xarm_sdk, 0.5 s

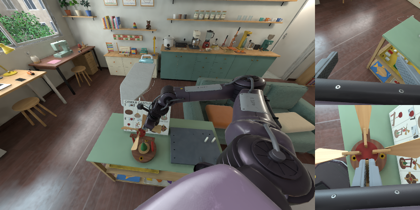R 486 -182 335, 31 30 -90, 71 -71 1, 5. L 241 398 346, 83 -2 -56, 7 -99 13, 110. Base. Head -34 43. Camera 138 -30 873, 60 -42 -69, -56 -83 2
right.set_servo_cartesian([485.6, -182.2, 335.5, 179.0, -25.6, 45.5])
right.set_gripper_position(40)
left.set_servo_cartesian([240.7, 398.1, 346.5, 166.7, -55.0, 14.9])
left.set_gripper_position(850)
base.move(0.0, 0.0, 0.0)
head.move(-34.2, 43.1)

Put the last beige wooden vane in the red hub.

right.set_servo_cartesian([489.1, -176.4, 319.2, 179.1, -25.7, 45.4])
right.set_gripper_position(2)
left.set_servo_cartesian([239.9, 397.0, 347.2, 166.7, -55.1, 14.9])
base.move(0.0, 0.1, 0.0)
head.move(-34.0, 43.1)
